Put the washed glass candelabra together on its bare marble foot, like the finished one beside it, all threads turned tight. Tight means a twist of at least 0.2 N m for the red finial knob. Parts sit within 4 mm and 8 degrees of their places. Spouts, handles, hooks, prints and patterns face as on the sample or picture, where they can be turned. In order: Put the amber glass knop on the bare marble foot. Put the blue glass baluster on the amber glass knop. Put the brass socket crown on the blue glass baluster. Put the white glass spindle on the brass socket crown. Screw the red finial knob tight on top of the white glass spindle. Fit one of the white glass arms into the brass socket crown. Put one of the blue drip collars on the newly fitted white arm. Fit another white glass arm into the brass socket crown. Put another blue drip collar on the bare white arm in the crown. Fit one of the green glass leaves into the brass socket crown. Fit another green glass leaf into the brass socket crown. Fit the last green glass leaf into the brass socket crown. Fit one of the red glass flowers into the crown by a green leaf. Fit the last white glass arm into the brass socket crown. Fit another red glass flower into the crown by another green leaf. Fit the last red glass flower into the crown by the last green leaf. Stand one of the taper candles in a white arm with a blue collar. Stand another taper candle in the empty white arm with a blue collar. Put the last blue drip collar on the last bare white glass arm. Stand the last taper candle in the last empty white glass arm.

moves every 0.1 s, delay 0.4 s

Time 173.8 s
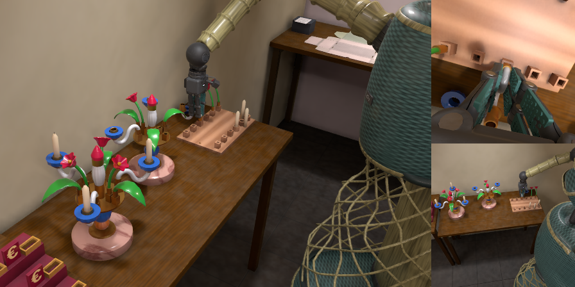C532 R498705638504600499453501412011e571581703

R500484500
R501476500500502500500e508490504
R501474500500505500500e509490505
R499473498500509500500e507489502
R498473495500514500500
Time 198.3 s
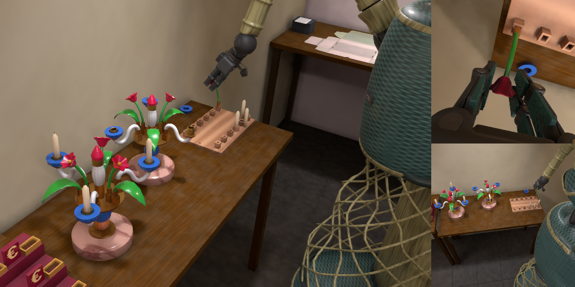C532 R513690673454585525453500412031e579528668

R500473499500499500500
R500467497501496500500
R500461493501491500500
R499456486500486500500
R498455477500483500500
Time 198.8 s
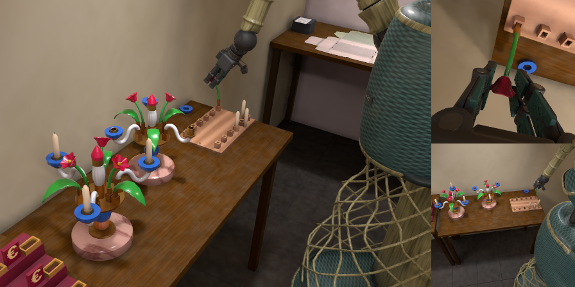C532 R513686674454585524453500412031e581526666

R497456470500482500500
R496461464500482500500
R495464460500481500500
R495468458500481501500
R495470456499481500500
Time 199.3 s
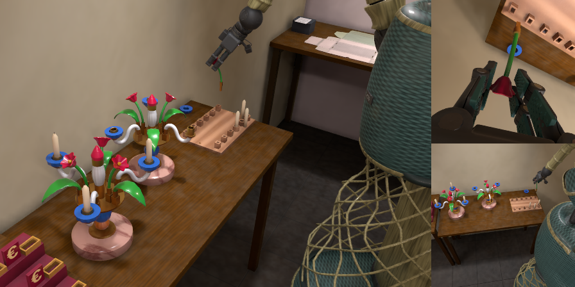C532 R512663666449585514475500403031e597510658

R494473454499482500500
R493475453499482500500
R493478452499481500500
R492479451499481501500e507497502
R491480451499481501500e503499503
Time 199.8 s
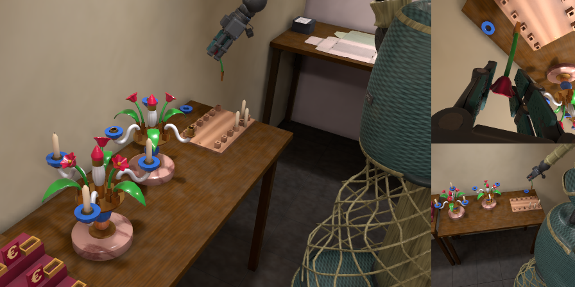C532 R511645643447585495510501400031e611499649

R491482450499481500500e499501502
R490483449499481500500e495503502
R489484448499482501500e491504503
R488486449499482501500e486506503
R486488450499481500500e482509502
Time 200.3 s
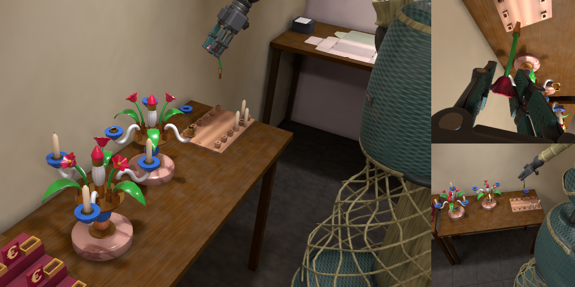C532 R508633617452584477543500410031e616496645

R484489450499481500500e478511502
R483491449499482500500
R482493449498482501500
R480495450498481501500
R476498453499481500500
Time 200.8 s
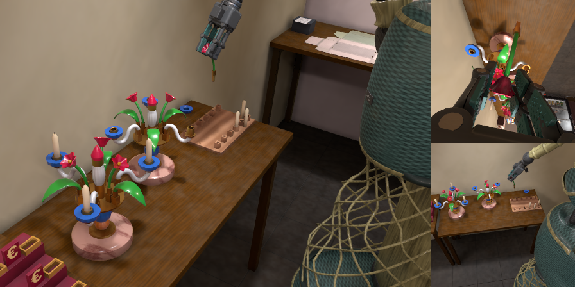C532 R503625589462584462572501431031e611498643

R473501454499482500500
R470505455498482500500
R467509459498482501500e452535494
R464516467499482501500e450541494
R462523475499482500500e449547493
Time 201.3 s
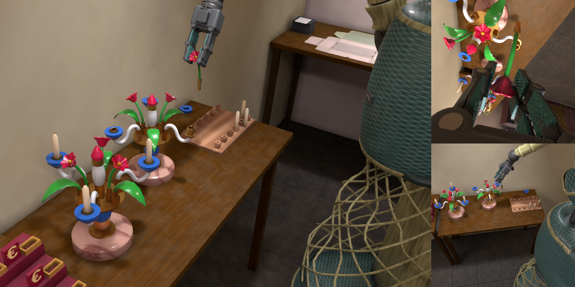C532 R493622562478584451592500460031e595505639

R463531483498482500500
R466538492498482501500
R475538498499485501500
R487533501500488501500
R496522500500492501500
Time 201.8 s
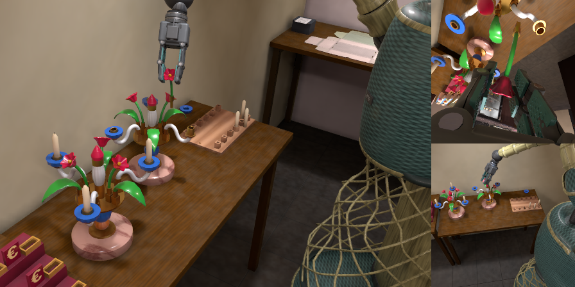C532 R474630543497584446600499494031e569525632

R499509500
hold
hold
R501500500
hold
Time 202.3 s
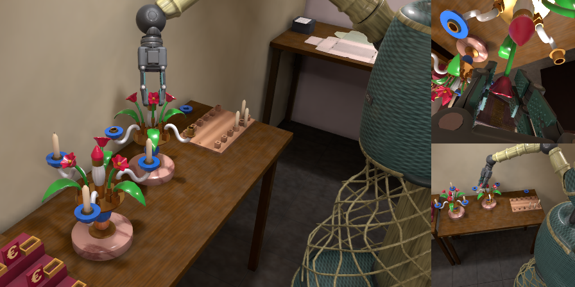C532 R465647542510583445598500518031e552547629

R500501500
R500506499
R500512498499500500500
R500512498
R500510500
R501509500
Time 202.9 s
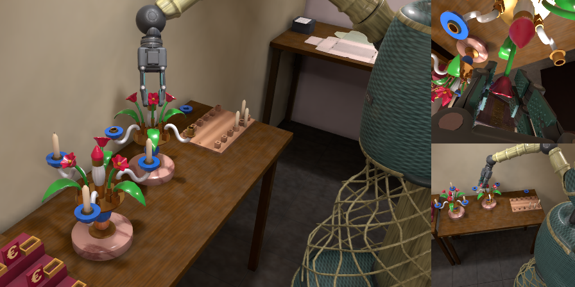C532 R465647542509583445598500517031e552547629

R501510500
R501511499500500500500
R500510500
R500505500
R500501500
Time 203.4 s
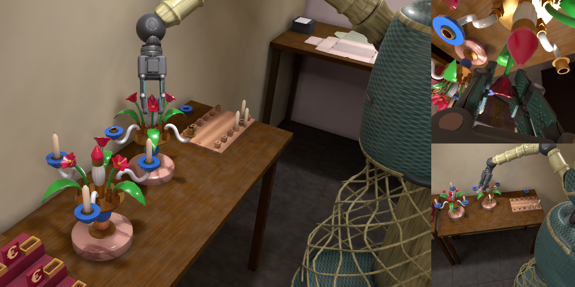C532 R465654541509583445598501517031e550550629

hold
hold
R501500499500500500512
hold
hold
hold
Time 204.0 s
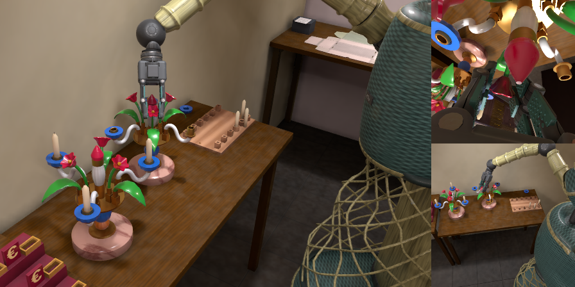C532 R465657541509583445598501517031e549552629

hold
hold
R499491506
R498482512
R498477515e507490511
R499475516501500500500e508490511
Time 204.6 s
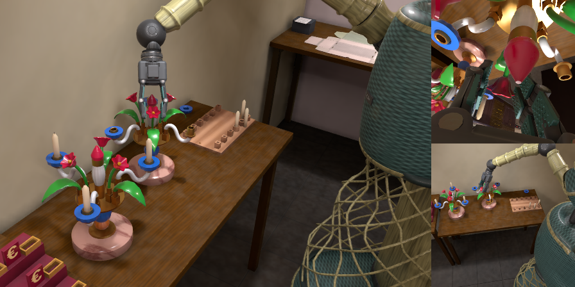C532 R465657541509583445598501517043e549552629

R500472517502498500500e511485507
R505471518504496500500e513482504
R514474523505495501500
R524481530506494501500
R531489536507494501500
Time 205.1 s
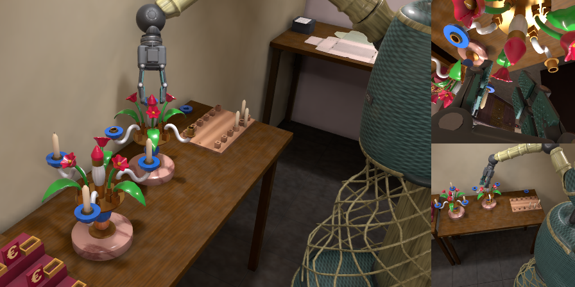C532 R464646548509583445598501518043e552548634

R536497537507494501500
R538503538507493501500
R537507537507493501500
R536510537508493502500e523482517
R537512537508493502500
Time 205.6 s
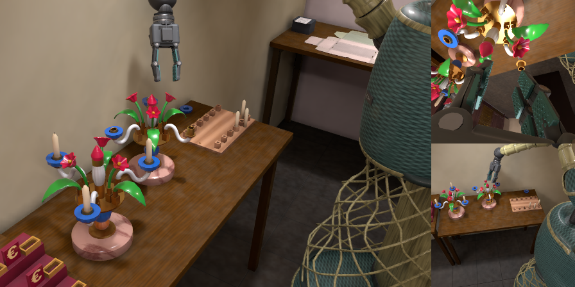C532 R475636564512589455596501527043e562535640

R537513537507493502500
R537515536507493502500
R536516536508493502500
R536518536508493502500e520488510
R535519535507494502500
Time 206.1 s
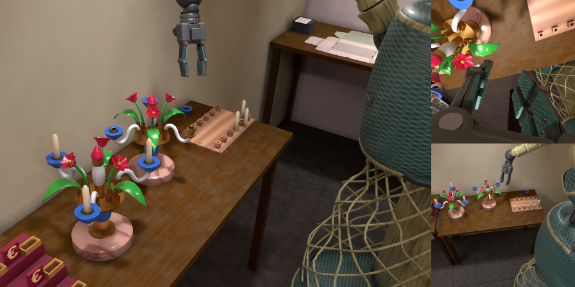C532 R494641586512594468592501539043e576524651

R536521535507494503500
R535522534507493503500
R534523532507493503500
R533526531507494503500e509493499
R531529530507494503500
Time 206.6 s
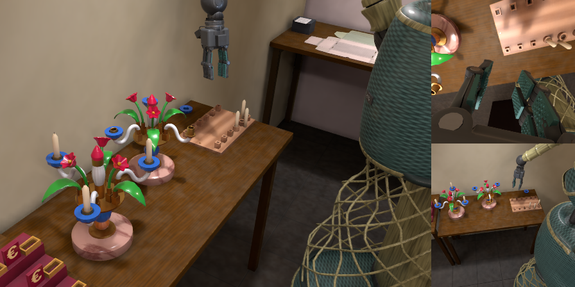C532 R513650606510598481586501550043e587516658

R528534527506493503500
R525536522506494504500
R517533515505495503500
R509527507504496502500
R503515503e488504486
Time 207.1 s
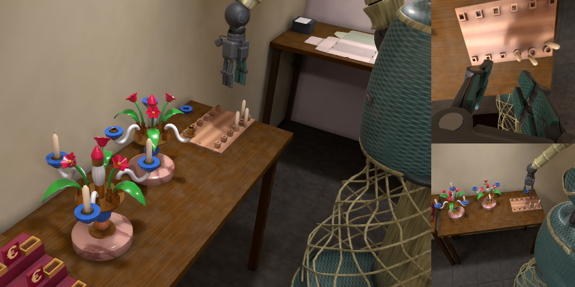C532 R531665625504600494579500561043e594512659

Re497501495
Re501500499
hold
hold
hold
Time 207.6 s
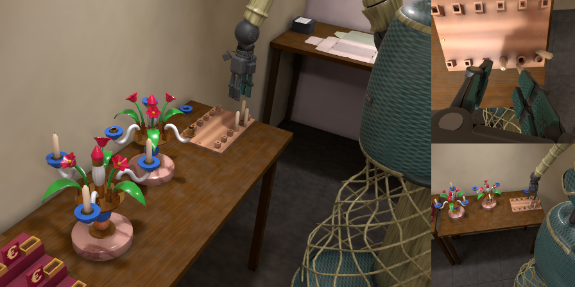C532 R537679631500600500575500566043e587514650

R500500499
hold
R499500499
hold
hold
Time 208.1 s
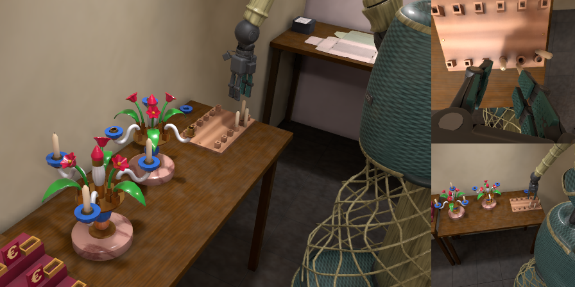C532 R537679631500600500575500566043e587514650

hold
R501509499501500501486
R502520499e483510492
R502526499e478515494
R502527500e477516491
R502529500e475518488
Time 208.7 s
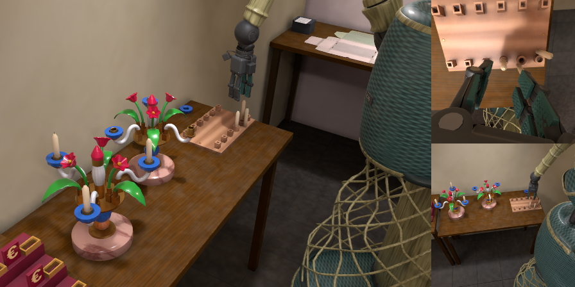C532 R537679630500600500575500566043e587514650

R501529499e475520488
R500528500e477520488
R499525500e480518489
R500515500e488511494
Re496502498
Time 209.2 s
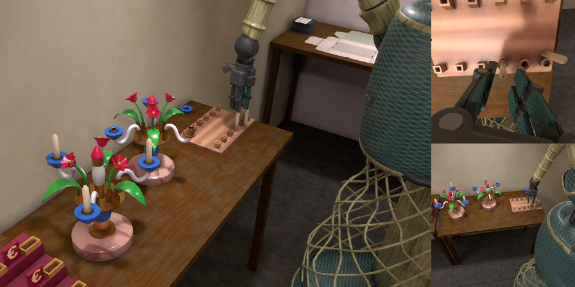C532 R538693630500600501575500566029e575522644

hold
hold
hold
hold
R500500499500500500470
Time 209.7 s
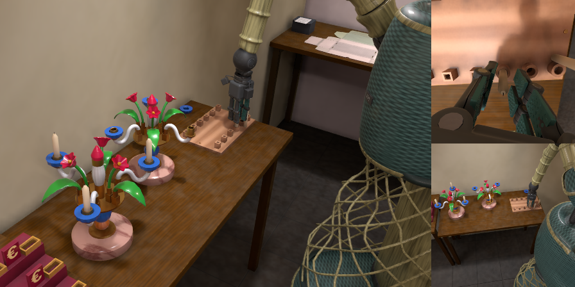C532 R537703630500600501575500566029e567529640

hold
hold
hold
R501499500
hold
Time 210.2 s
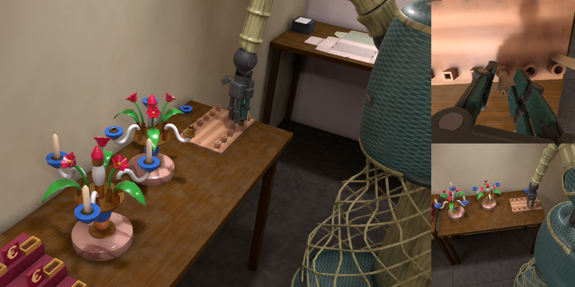C532 R537703630500600501575500566029e567529639

R500494500
R500485500
R500475499499501500500
R499469499499503500500
R492465497500507500500
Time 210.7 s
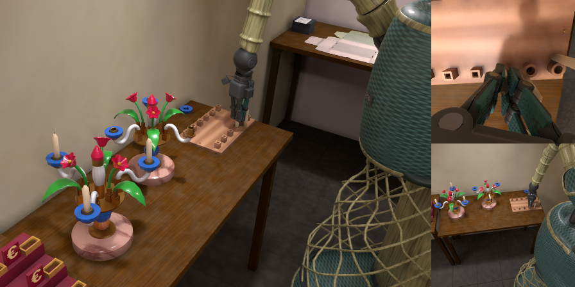C532 R537703630499600501575500566007e567529639

R482461493500511500500
R473458490500513499500
R469461489499514499500
R465464489499515500500
R462467488499514500500e505495494
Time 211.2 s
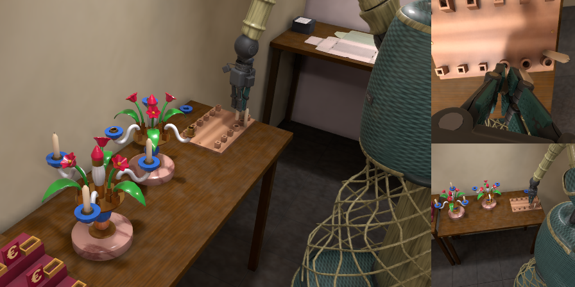C532 R536689630499600500578501562007e577520644

R460467487500514500500e501497492
R460468486500515500500
R460470487499515500500
R459473486499514500500
R458474486499514501500e490504483
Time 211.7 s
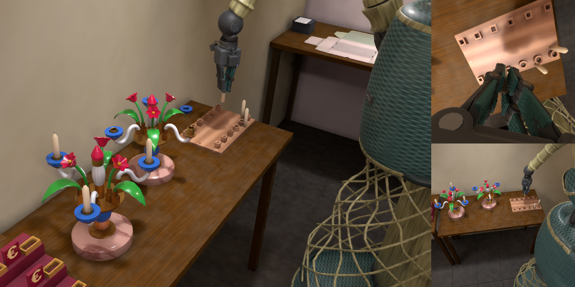C532 R519668623500600499592500539007e586513643

R458475485500514501500e489506482
R457476483500514500500
R456479481499514500500
R455484479499514501500
R455488478500514501500
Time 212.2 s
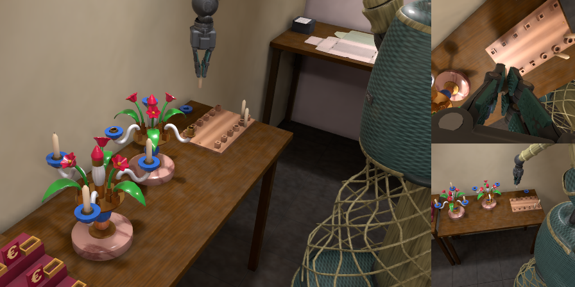C532 R497652615500600498599500512007e583513635

R457495476500514501500e475521475
R461505473499514501500
R469513476499512501500
R480517481500510501500
R490514488500506501500
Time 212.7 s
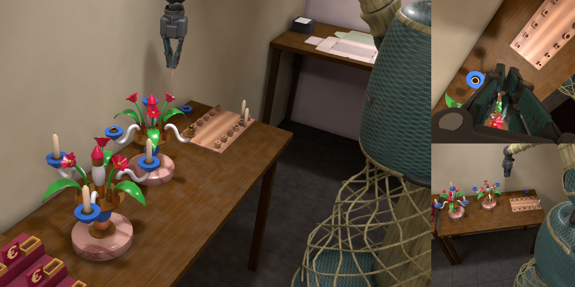C532 R472641604500600498599500485007e573520621

R498507495
hold
R501500501
hold
hold
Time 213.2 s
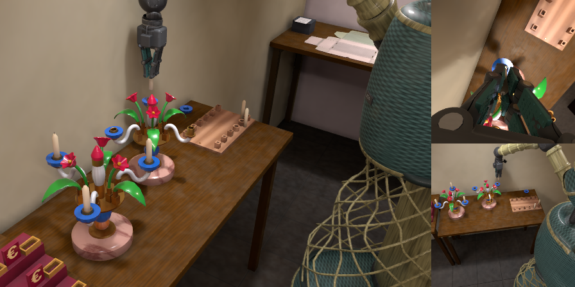C532 R458647592499600497594500465007e563531610

hold
R501500501
R501500501
hold
hold
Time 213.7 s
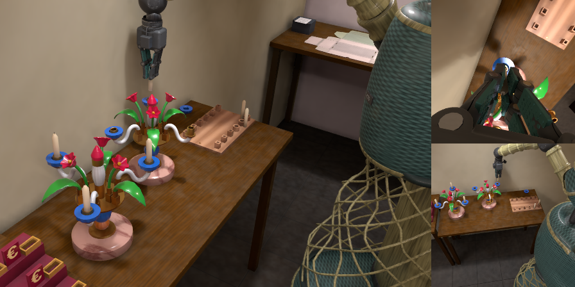C532 R458647591499600497594500465007e563531610

R501509496499501501500
R500517493
R499517494499500501500
R499512497
R500509499
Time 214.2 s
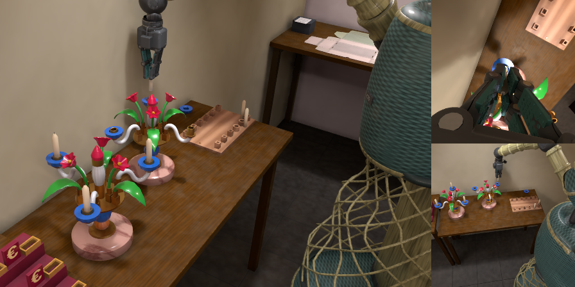C532 R458647592498600497594501465007e563531610

R501507500
R501505499
R500504499
hold
hold
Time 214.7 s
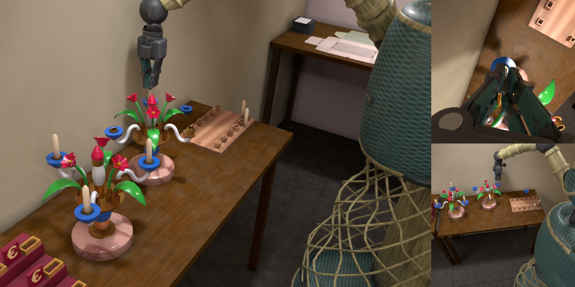C532 R458655590497600496594501465007e560534609

R500508499
R500513498
R500517498e494508502
R500518498e494508503
R500515498e496506502
R501509498e497504501
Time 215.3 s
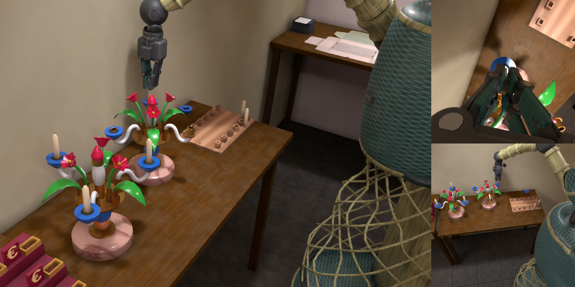C532 R458656590497600496594501465007e560535609

R501503498e499501501
R501499498e501499501
R500499499e500500502
hold
hold
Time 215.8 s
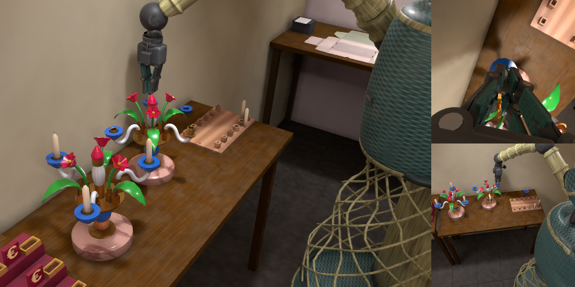C532 R458660590497600496594502465007e559536609

R501500500500500500517
hold
R500500500
hold
hold
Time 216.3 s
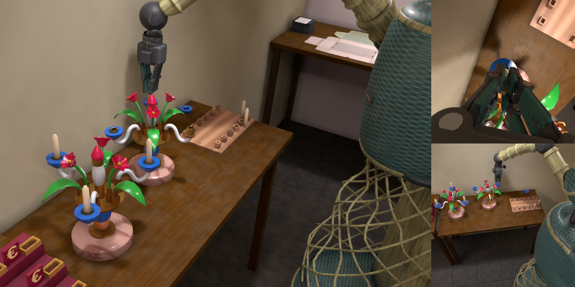C532 R458659590497600496594501465007e559536609

hold
R501489500500500500505
R501479500
R501471501
R502469502
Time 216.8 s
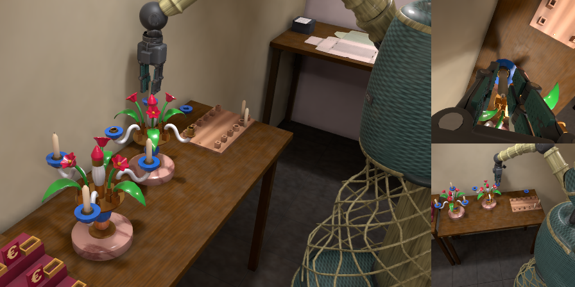C532 R458659590497600496594501465024e559536609

R506466506500494500500
R513465511500488500500e518480519
R524467519500484500500e524475528
R535475526500482499500e528473531
R540485530501482499500e530475533
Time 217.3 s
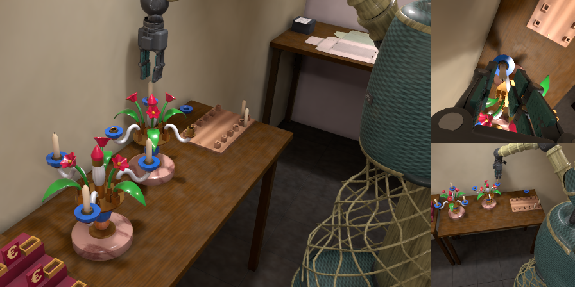C532 R459646590497600496594501466029e563531610

R543494531501482499500e530478535
R544502530501481499500e528482535
R543507530501481499500e526486535
R543512529501482499500
R543516529501482499500
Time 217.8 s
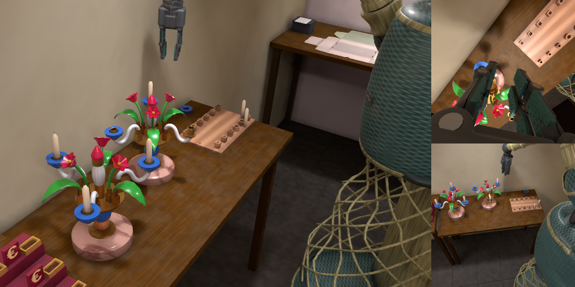C532 R475633604498600496600502497029e576517625

R543519528501481499500
R542521528501481500500e520499535
R540523527500482500500
R539525527500482499500
R539527526501482499500
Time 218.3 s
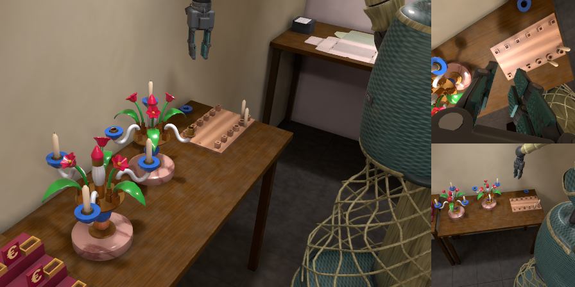C532 R498639621500600497595501532029e590510644

R537528525501482500500
R536529524501482500500e510507527
R536531525501481500500e508509527
R535533525501482500500e505510524
R533535523501482500500e501511520
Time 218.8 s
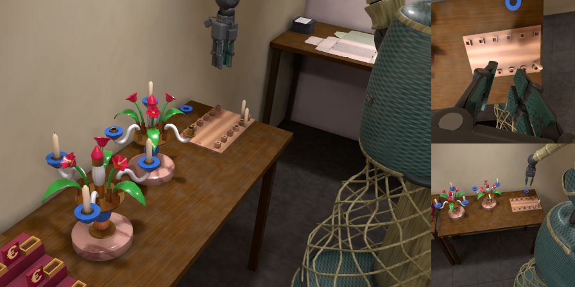C532 R519653637501600498578501563029e599510662

R530538520501482500500e494514517
R525539518501483500500e489515513
R517535513501485500500e484514506
R510527507501489500500e483512501
R505514502501494500500e489506499
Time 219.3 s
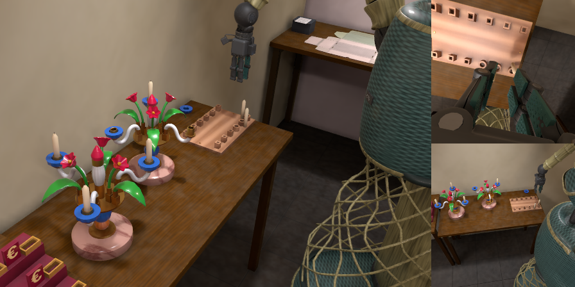C532 R538671651500600499550501586029e603515677

R502504499e496502498
hold
hold
R499500500
hold
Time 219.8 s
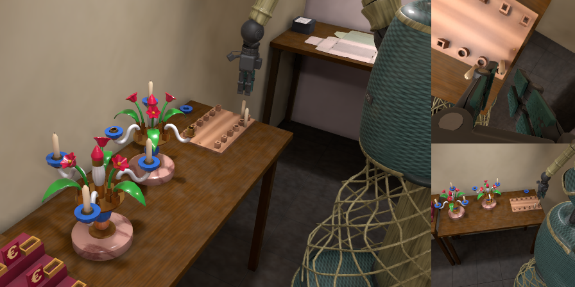C532 R545686656500600500531500595029e596522680

hold
R499499500
hold
hold
hold
R502511497
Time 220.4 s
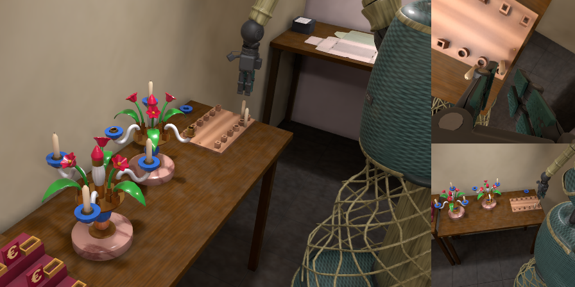C532 R544686656500600500532500595029e595522680

R504522496500500501500
R503527497
R501527499
R500526500e474516491
R500523500e478515492
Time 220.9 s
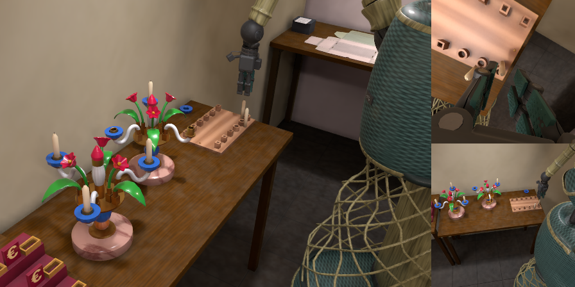C532 R544687655500600500532500595029e593523679

R500513500e487508494
R500503499e496502497
Re500500499
hold
R500500500
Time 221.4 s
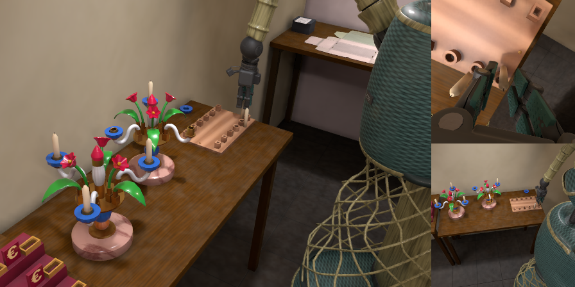C532 R545702655500600500532500595029e579530672

hold
R500500500500500500471
hold
hold
hold
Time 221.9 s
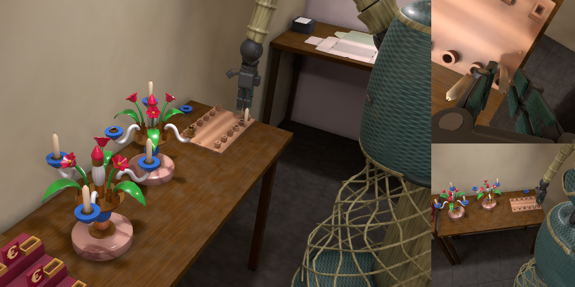C532 R545703655500600500532500595029e578531671

hold
R501499499
R501494499
R500484500
R499474499
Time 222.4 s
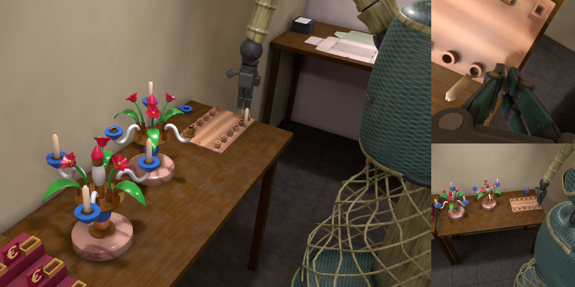C532 R545703655500600500532500595007e578531671

R498467498
R492464492
R482462484500500499500
R473462477e514491503
R468466473e506494498
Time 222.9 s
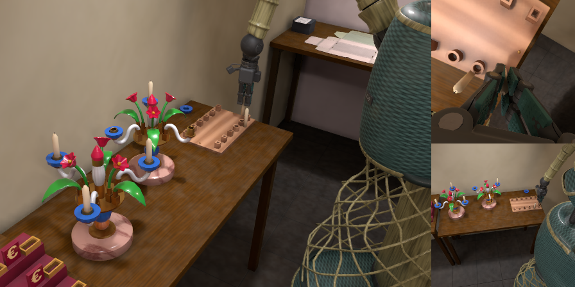C532 R545697655499600500532500595007e584527674

R465469472500501500500e498496492
R464471470e494498489
R465472469e491499488
R464473469500500499500
R464475469
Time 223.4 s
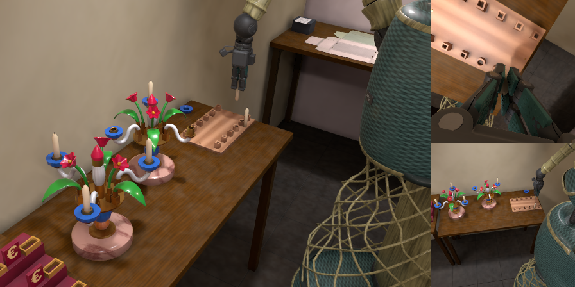C532 R535677645500600500532500595007e595520676

R463476468
R463476468e484503482
R463476468e483505483
R463477468499501500500
R462478467
